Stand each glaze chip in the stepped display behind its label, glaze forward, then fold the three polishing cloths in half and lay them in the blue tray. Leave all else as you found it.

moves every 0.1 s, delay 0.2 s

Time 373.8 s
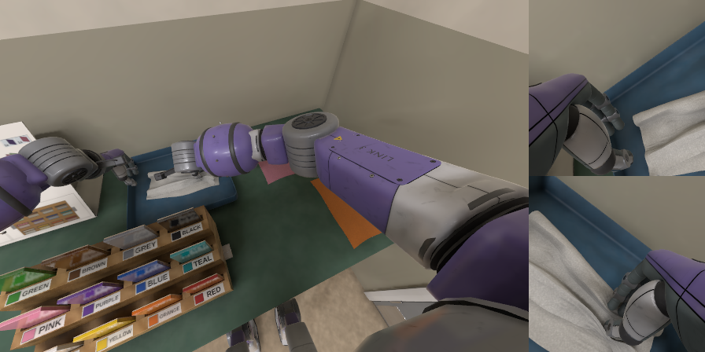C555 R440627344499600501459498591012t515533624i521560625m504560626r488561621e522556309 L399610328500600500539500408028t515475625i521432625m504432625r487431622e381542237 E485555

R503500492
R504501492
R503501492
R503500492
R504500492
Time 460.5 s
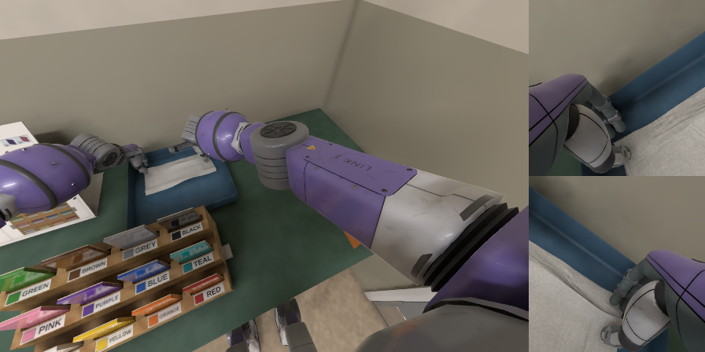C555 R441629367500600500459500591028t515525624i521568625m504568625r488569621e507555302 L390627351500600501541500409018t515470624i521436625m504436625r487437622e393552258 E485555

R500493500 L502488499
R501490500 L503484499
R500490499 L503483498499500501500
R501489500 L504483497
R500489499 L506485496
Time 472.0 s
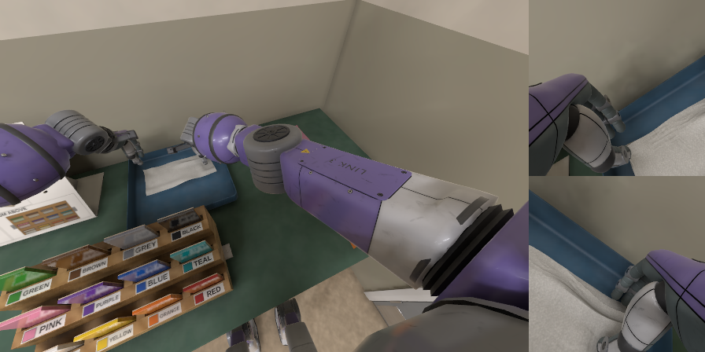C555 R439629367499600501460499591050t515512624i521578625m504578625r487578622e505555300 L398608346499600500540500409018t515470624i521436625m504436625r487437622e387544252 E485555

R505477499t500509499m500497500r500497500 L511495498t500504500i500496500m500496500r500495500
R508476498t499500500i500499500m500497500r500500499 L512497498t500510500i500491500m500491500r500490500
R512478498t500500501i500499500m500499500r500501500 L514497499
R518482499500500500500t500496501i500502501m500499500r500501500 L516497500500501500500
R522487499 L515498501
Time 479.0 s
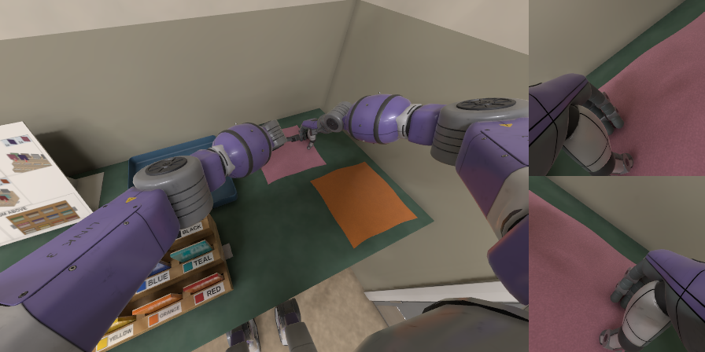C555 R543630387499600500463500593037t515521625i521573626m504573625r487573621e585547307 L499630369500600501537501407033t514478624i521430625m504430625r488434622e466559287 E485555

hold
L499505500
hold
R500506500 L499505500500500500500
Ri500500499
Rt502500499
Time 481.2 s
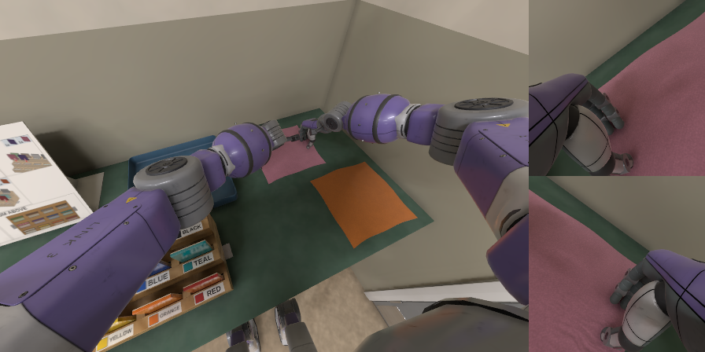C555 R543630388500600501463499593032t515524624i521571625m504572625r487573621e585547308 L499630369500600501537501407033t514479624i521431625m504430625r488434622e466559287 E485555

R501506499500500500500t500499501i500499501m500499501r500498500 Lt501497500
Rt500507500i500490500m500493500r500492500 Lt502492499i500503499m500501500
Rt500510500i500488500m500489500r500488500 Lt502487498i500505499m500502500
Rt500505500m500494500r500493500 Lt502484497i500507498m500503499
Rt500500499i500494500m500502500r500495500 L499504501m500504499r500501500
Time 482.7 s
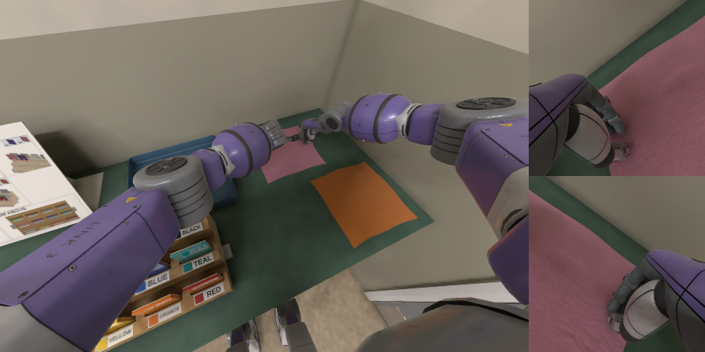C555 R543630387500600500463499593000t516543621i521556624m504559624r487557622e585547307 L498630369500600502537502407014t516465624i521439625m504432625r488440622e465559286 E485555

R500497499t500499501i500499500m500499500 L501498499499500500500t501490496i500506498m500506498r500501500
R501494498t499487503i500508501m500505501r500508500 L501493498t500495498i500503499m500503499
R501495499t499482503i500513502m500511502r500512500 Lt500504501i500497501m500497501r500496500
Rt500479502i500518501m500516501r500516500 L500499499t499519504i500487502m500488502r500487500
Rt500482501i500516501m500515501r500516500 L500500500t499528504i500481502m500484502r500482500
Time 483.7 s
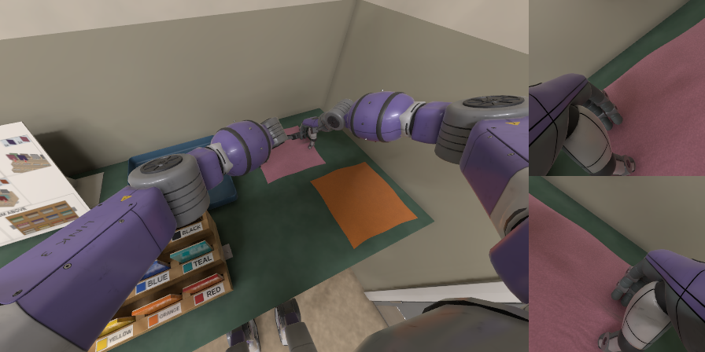C555 R544628387500600501463499593046t515517624i521578626m504577626r487578622e586546307 L499628369500600501537501407046t515483624i521423625m504422625r487422622e464559287 E485555

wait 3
R500502500 L500502500
R500505500 L500506500
R500507500 L500507500
R499507500 L500506500
R499505500 L501505500
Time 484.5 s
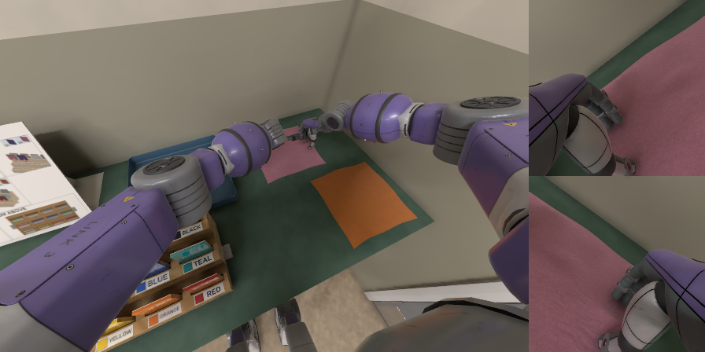C555 R544629387500600500463500593046t515516624i521578626m504578625r487578622e586547307 L499630369499600501537501407047t515484624i521422625m504422625r487422622e465559287 E485555

R500506500 L500506499t501499500
hold
hold
R500505499m500501500 L500505500
Rm500502500 Li500501500
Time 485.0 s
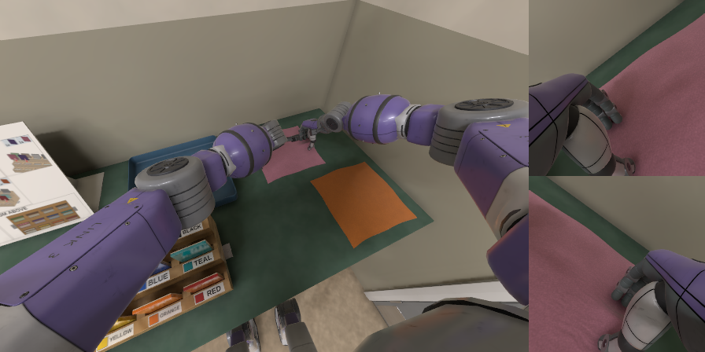C555 R544630388500600501464499593046t515515624i521577626m504577625r487578622e585548307 L499630369500600501537501407047t514484624i521422625m504422625r487422622e466560287 E485555

Ri500501499 Lt502500500
Rt501501501 Lm501501500
Ri501501500 L500504500
Rm501501501
R500505500t502500500 Lt502500501
Ri500499500 Lt503500501m500501501
hold
Rt502501500
hold
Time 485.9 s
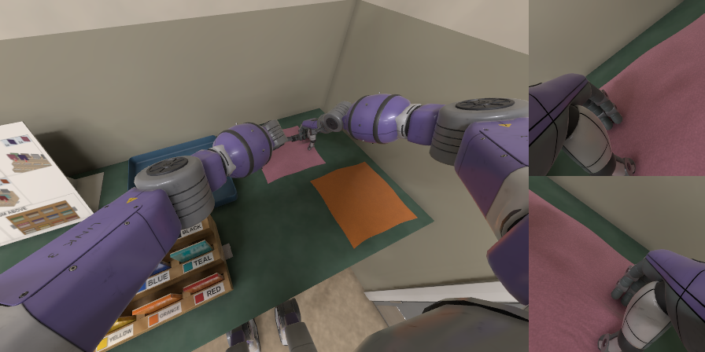C555 R543630387500600501463499593047t514515624i522578625m504578625r487578622e585547307 L499630369499600501537501407047t514484625i521422625m504422626r487422622e466559287 E485555

Rt501506500i500495500m500495500r500494500 L500505500t501494500i500505500m500506500r500506500
Rt501511500i500489500m500489500r500489500 Lt501489500i500511500m500512500r500512500
Rt501512500i500488500m500488500r500488500 Lt501488500i500512500m500513500r500513500
Rt501500500i500488500m500501500r500488500 Lt501500499i500512500m500501499r500512500
Rt501511498i499496499m500497499r500496500 L500505499499499499500t501485496i500507498m500508497r500504500
Rt503527493i499490496m500493497r500498500 Lt503471490i499514495m500513496r500502500
Rt505540486i499485493m500488496 L500504499t505461484i499517492m500517495
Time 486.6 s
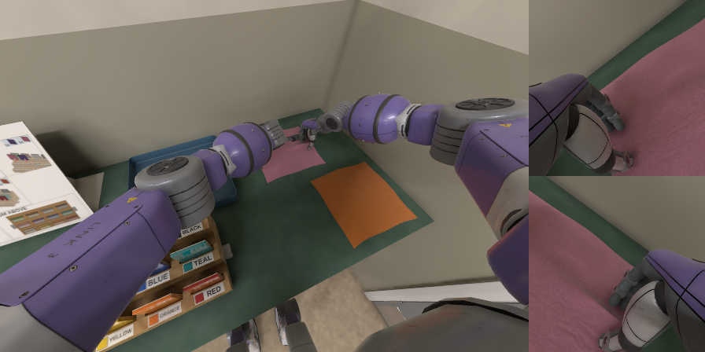C555 R543630387500600501463499593035t514518625i521565625m504571626r487565622e585547307 L499630370499600502536502407031t515477625i521435625m504426627r487435622e466559287 E485555

Rt505540485i499484494m500488497 L500504499t503473488m500513497
Rt503522490i500489496m500490498r500498500 L500503499t502484493i500511496m500509498r500503500
Ri500487496m500492499r500497500 Lt503486494i499513496m500505500r500504500
R500500500t503519491i500484495m500492499r500495500 L500500500t499517508i500493504m500495504r500501500
Rt503520490i499483494m500492498r500495500 Lt500511506i500495502m500495503r500502499
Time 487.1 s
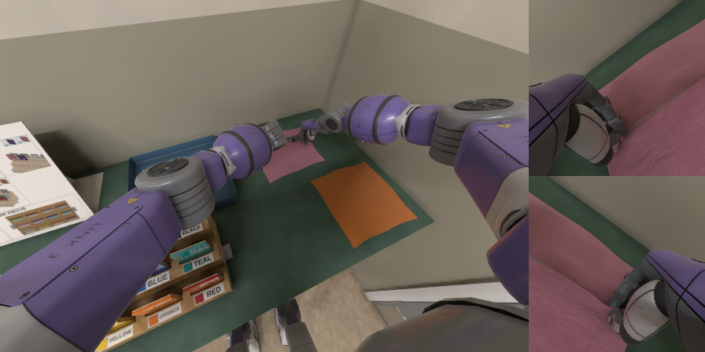C555 R543630387500600501463499593000t516544619i520557622m504562622r487563622e585548307 L499631369500600501537501407000t516450617i521445622m504442621r487438622e466560286 E485555

Rt503521489i498482493m500492497r500495500 Lt502495499i500505498m500501500r500503500
Rt503522489i497481492m501491497r500495500 Lt504474488i500512495m500507498r500504500
Lt504471484i499515493m501508497
Rr500497500 Lt499514504i500495502m500496502r500499500
Rt503519491i497482493m500492497r500498500 Li500494503m500494503r500495500
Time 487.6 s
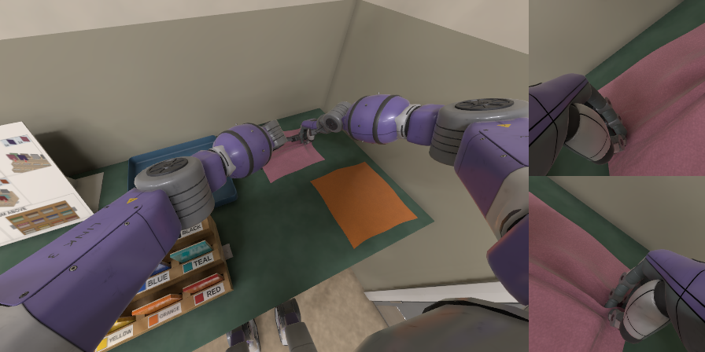C555 R543630387500600501463499593000t516546619i524556624m504557623r487556622e585547307 L499631369500600501537501407000t516453620i521445623m504443623r487443622e466560286 E485555

Rt503516493i497484494m500493498r500498500 Li501493503
Rt502509497i498488496m500495499 L500497500i501492503
Rt502505499i499491497m500496499r500498500 L501493499500500501500t500506501i500490502m500495501r500498500
Rt502501501i500493498m500497500 L504494498t501509500i500489500m500491500r500493500
Rt501499501i499494498m500499500 L505497496t501513500i500489499m500487500r500488500
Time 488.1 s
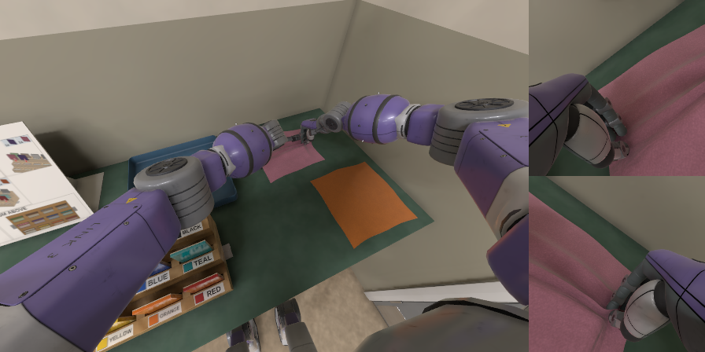C555 R543630387499600501463499593000t514545620i521556625m504557624r487552622e585547307 L499630369500600500537500407011t515466624i521440626m504440625r487439622e465560287 E485555

Rt501498501i499496499 L503499497t500513500i500490499m500487500r500487500
Rt501498501r500499500 L501500499r500491500
Rt501498501
Rt501498501i500498499 Lt500502500m500499500
Rt500498501
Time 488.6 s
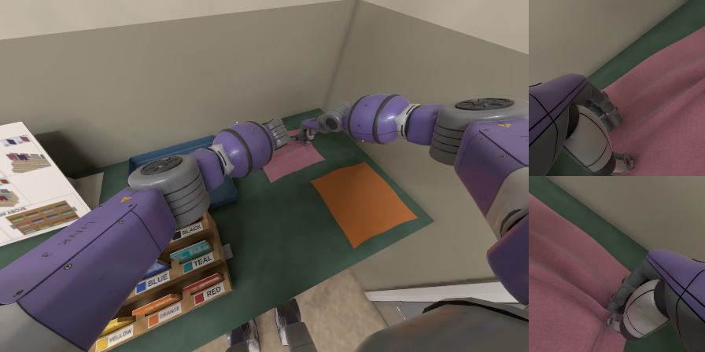C555 R543630387499600501463499593000t515541623i521554625m504555625r487551622e585547307 L500628367499600501537501407041t515481624i521425625m504425625r487425622e464559287 E485555

Ri500499500
Rt500498501m500501501 L500501500
L500505500
Rm500500501r500499500 L500508500
L500508500
L501505500
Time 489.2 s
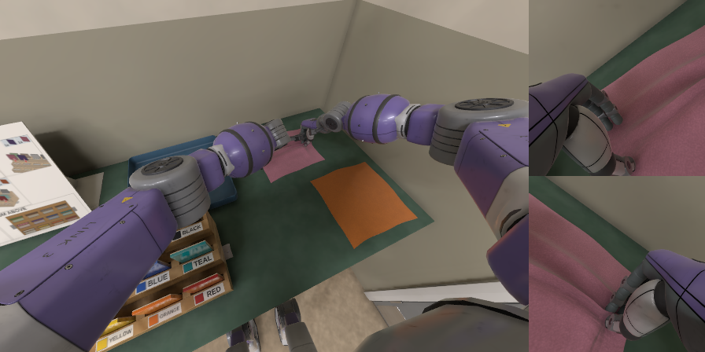C555 R543630387499600501463499593001t515539624i521554625m504556625r487550622e585547307 L500629367499600501537501407044t515482624i521424625m504424625r487424622e465560287 E485555

Rt500499500i500498500 L501506500
Rr500499500
Rm500499500 L500505500
Lt502500500
L500504499
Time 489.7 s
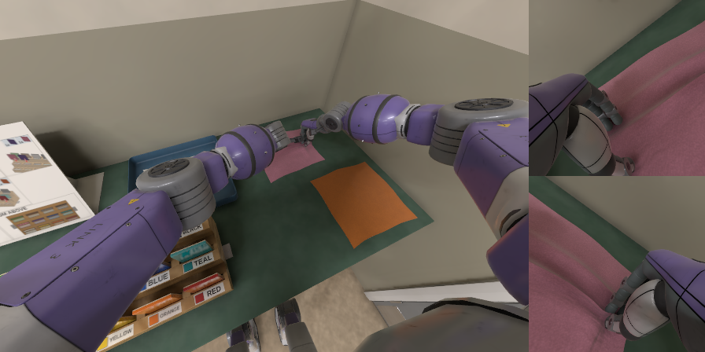C555 R543630388500600501463499593001t515538624i521553626m504556626r487549622e585547307 L501630368499600501537501407044t514483624i521424625m504424625r487424622e467560286 E485555

Lt502499501
L500504500m500500501
Lt502499501
L500505500
Lt503500500
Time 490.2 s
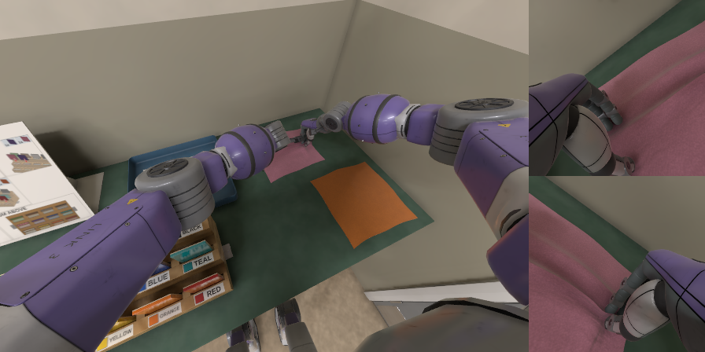C555 R543630388500600501463499593001t515538624i521553626m504555626r487549622e585547307 L501630368499600501537501407044t514483625i521424625m504424625r487424622e466560286 E485555

Lt503499500
Lm500499500
hold
Lt504499500
Lt502496500i500503500m500502500r500503500
L500504500t501495500i500505500m500505500r500506500
hold
Lt501494500i500505500m500505500r500506500
Li500505500m500505500r500506500
Lt501497500i500505500m500505500r500506500
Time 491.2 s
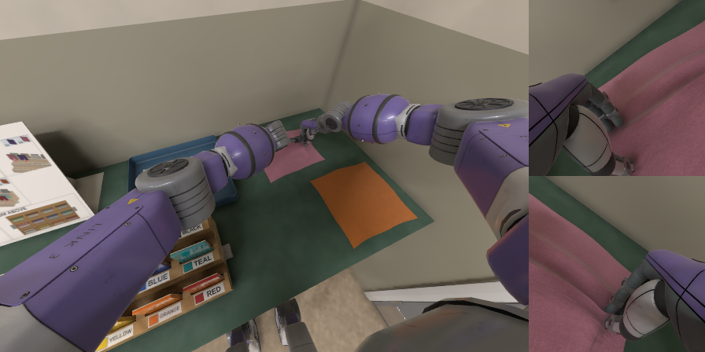C555 R543630388500600501463499593001t515538624i521553626m504555625r487549622e585547307 L501630368499600501537501407041t514483625i521428625m504426625r487429622e466560286 E485555

Lt502499500i500505500m500506500r500506500
L499505499i500505500m500501500r500506500
Li500505500r500506500
L500505499500500500500i500505500r500506500
Li500506500r500506500
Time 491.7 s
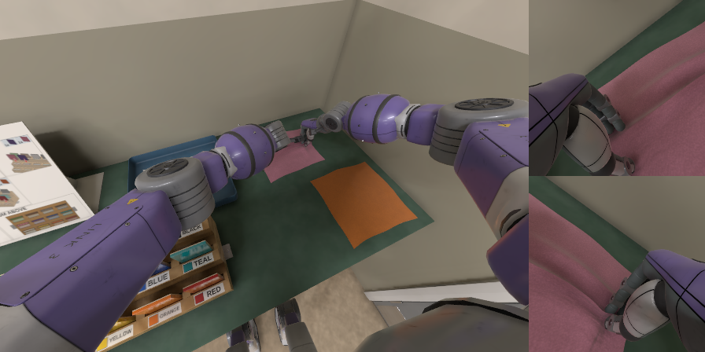C555 R543630388500600501463499593001t515538624i521553626m504555625r487549622e585547307 L501630368499600501537501407036t514483625i521435626m504428626r487439622e466560286 E485555

Li500506500r500506500
Li500507500r500506499
Lt501495500i500503499m500501500r500501500
Lt502486498i500508497m500504499r500495500
L500505498t502477495i499512495m501507498
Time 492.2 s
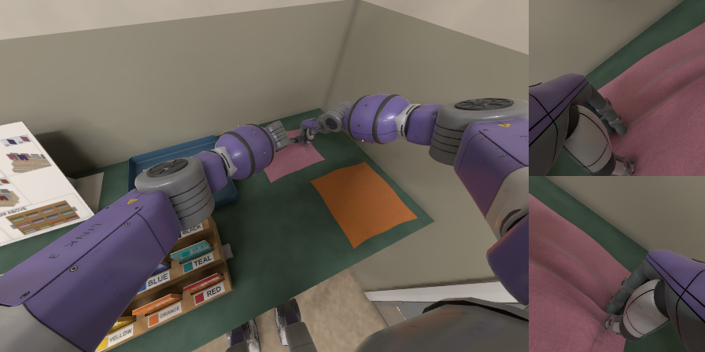C555 R543630388500600501463499593001t515538624i521553626m504555625r487549622e585547307 L500630368499600502537502407034t514483625i521440627m504428626r487448622e466560286 E485555

Lt503472493i499514495m501508498
Lt503475493i499509496r500499500
Li500507498m500505499r500502500
L500503499i500507498r500503500
Lt502491498i500508498m500505500r500503500
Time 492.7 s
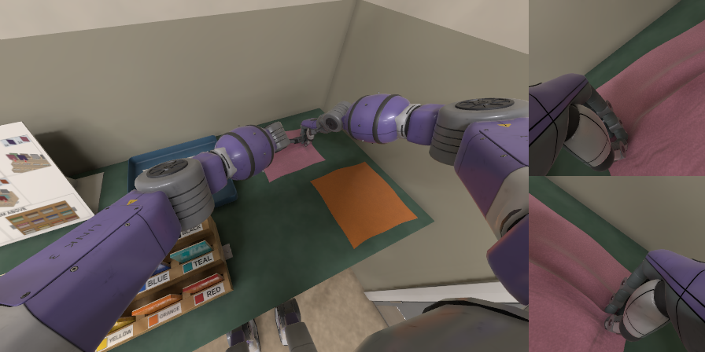C555 R543630387500600501463499593001t515538624i521552626m504555625r487548622e585547307 L500631368499600501537501407002t515461620i520451622m505436623r487442622e466560286 E485555

L501504499t502490497i499509497r500503500
L501505499t502489497i499510497m500504500r500504500
Lt502487495i498510496m500505499r500504500
Li498510496
Lt503486495i498511495m500504499r500503500
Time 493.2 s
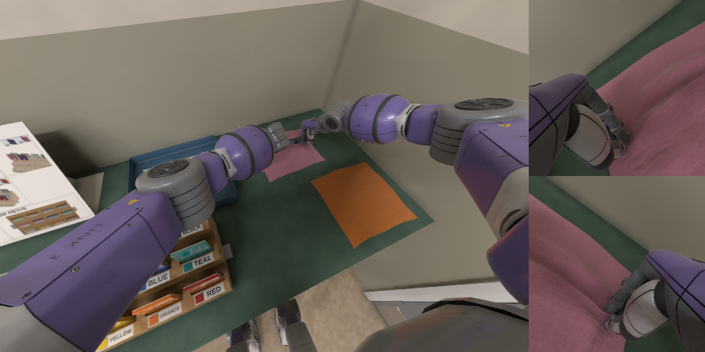C555 R543630388500600501463499593001t515538624i521553626m504555625r487548622e585547307 L500631368499600502537502407000t514461621i522454624m505441623r487447622e466560286 E485555

Lt504485495
Li500512495
R500501501500500500500 L501500501500500500500t502504504i497494502m499499503r500503499
Lt502505504
Lt505503503m500501502
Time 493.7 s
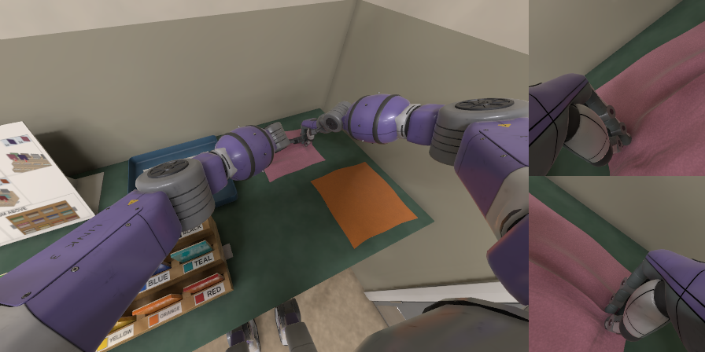C555 R543630388500600501463499593001t515538624i521553626m504555625r487548622e585547307 L501631368500600502537502407000t511455620i521456623m504445623r487451622e466560286 E485555

Lt505499502m500503501
Lt505499502m500503501
R500500500 L499500500t505498501m500504500
R500496499499500500500t500497500i500504500m500504500r500506500 L499497500498500500500t505496501m500505500
R501494497t500492500i500510500m500509500r500510500 L498494500497500499500t504503501i501491502m500498500r500492500
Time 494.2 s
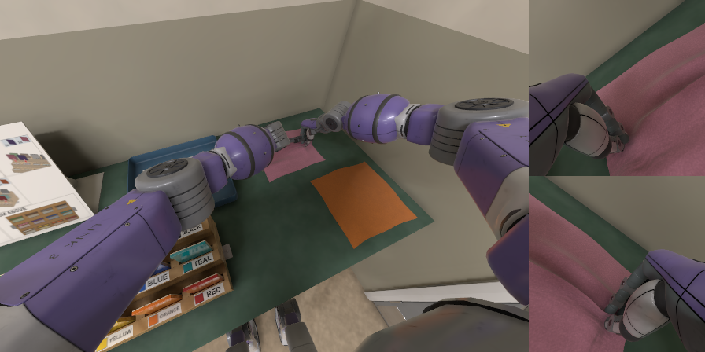C555 R543630388500600501463499593001t515538624i521552626m504554625r487548622e585547307 L500630368499600502537502407000t510457624i521453624m504447625r487453621e466560286 E485555

R502496495t500490500i500513500m500511500r500514500 L499494501t504510500i500487501m500492499r500487500
R503499493r501509499 Lt505513499i501485500m500489499r500485501
Ri500506500r500509500 Lt502518499i500481499m500484499r501486500
Lt501518500i500482500m500483500r501486500
Li500487500r500489500
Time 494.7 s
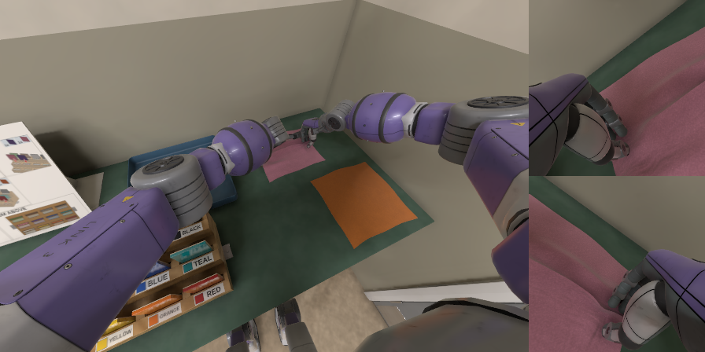C555 R544628385500600500463500593022t515528624i521565625m504566625r488562621e587546306 L499628368500600499537499407012t515467625i521440625m504439625r487440622e465559287 E485555

Lt500507500r500490500
hold
hold
R500501499 L500502500
R500505499 L500505500
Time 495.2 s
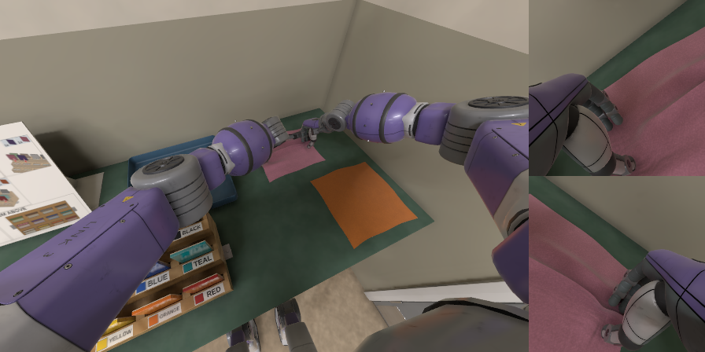C555 R544628385500600500463500593024t515527624i521566625m504566625r487567622e588546306 L500628368500600499537499407043t515482624i521424625m504424625r488424621e465559287 E485555

R500508500 L500508500
R500508500 L500508500
R500505500 L500505500
R500506500 L500506500
Li500499500
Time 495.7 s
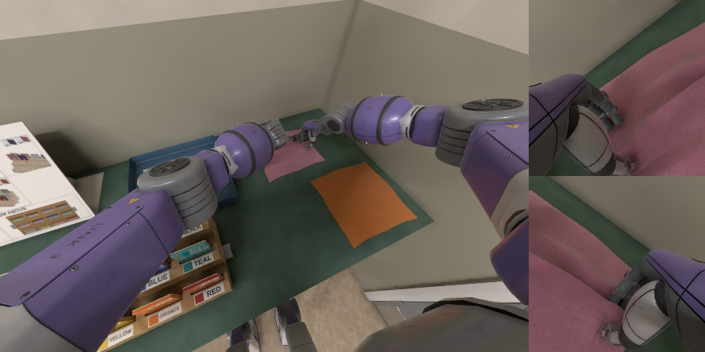C555 R544630385499600501463499593024t515527624i521566625m504566625r487567622e587547306 L500630369500600500537500407043t515482624i521425625m504424625r488423621e467560286 E485555

hold
Ri499500500m500501500 L500505500
R501505500t500501501 Lm501499501
Rm500502501 Li500498501
R501505500i500501500 L500504500
R501505500t500501500m500501500
Lt500501500
hold
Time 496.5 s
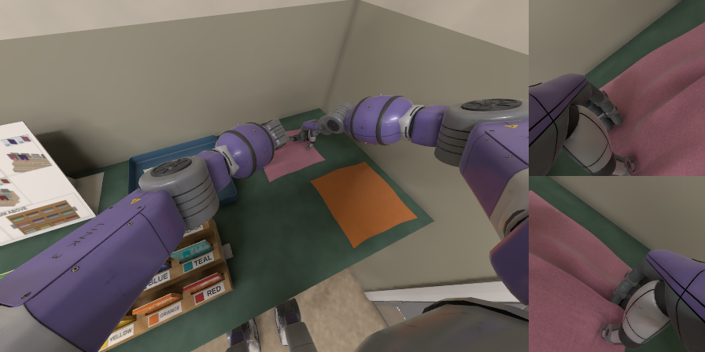C555 R544630386500600500463500593024t515527625i520566625m504566625r487567622e587547307 L500630369500600500537500407043t515482624i521424625m504424625r488423621e468560287 E485555

Rt501501500
Rm500499500
Ri500499500 Li500497500
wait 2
R501505500499500499500
R501505501498500499500 Lm500498501
Li500497500
R501505500m500501501
hold
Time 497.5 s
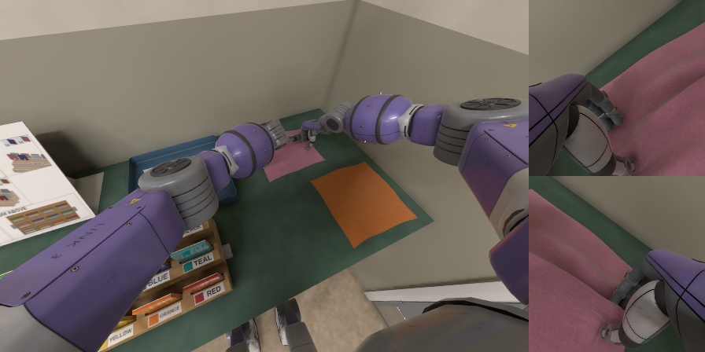C555 R544630386500600499463501593023t515527625i521566625m504566625r487567622e586547307 L500630369499600500537500407043t515483624i521425625m504424625r488423621e468560286 E485555

Ri501501501
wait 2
Li500499501
Ri500502500m499502500
Rt500502499 Lt500498501i500500501m500501501r500502500
L500505499t500495500i500506500m500505500r500505500
Ri500502500m500502501 L500505498m500505500
L501505497t500494499i500508499m500506499r500505500
